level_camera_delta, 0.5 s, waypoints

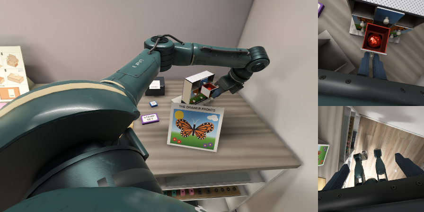R 370 151 32, 0 100 0, 55 0 -84, 110. L 252 355 495, -22 90 37, 85 0 52, 10. Base. Head 57 40. Camera 502, 0 65 76, 100 0 0

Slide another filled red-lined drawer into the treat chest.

R500500500 L506530524500496500490 B500500500 E500500
